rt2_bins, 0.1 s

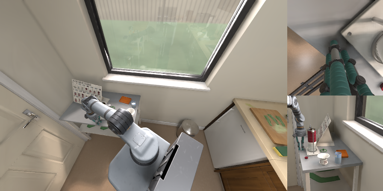R 667 12 13, 0 1 -100, 46 -89 -1, 24. Base. Camera -13 106 991, 40 -53 -75, -80 -60 0

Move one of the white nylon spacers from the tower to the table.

0 128 128 129 128 128 128 193 128 128 128
